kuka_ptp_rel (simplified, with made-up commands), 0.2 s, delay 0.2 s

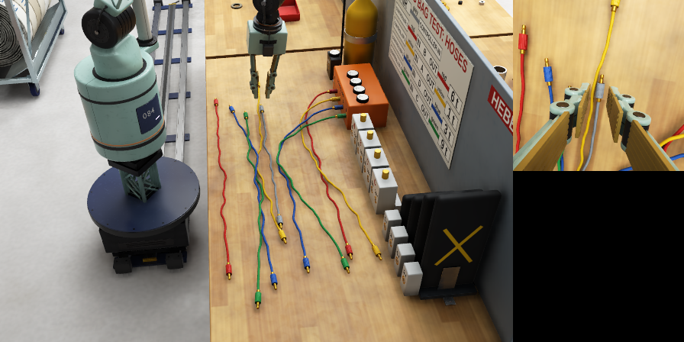R joints -10 27 126 1 34 -117, 572 104 883, -12 -1 -99, 80 60 -10, 28. Torso joints 34. Base. Camera 1419 -1261 1895, -41 64 -65, 86 51 -4

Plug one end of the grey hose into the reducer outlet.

PTP_REL {A1 0.15, A2 1.63, A3 0.16, A4 -0.07, A5 -1.59, A6 -0.66}
GRIP(23.5)
